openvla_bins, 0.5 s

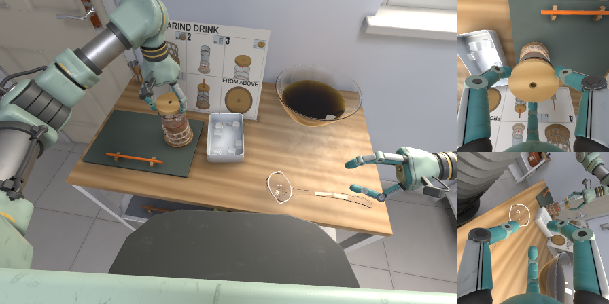R 300 49 525, -92 11 38, -7 -99 12, 55, tips 0 -35 147, 31 18 147, -31 18 147. L -170 -146 645, 0 56 83, -94 29 -19, 75, tips 0 46 146, 38 -23 146, -39 -23 146. Base. Head 3 56. Camera 628, 0 -56 -83

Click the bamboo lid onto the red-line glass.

128 128 128 128 128 128 98 128 128 128 128 128 128 128 128 128 128 128 128 128 128 128 107 128 128 128 128 128 128 128 128 128 128 128 128 128 128
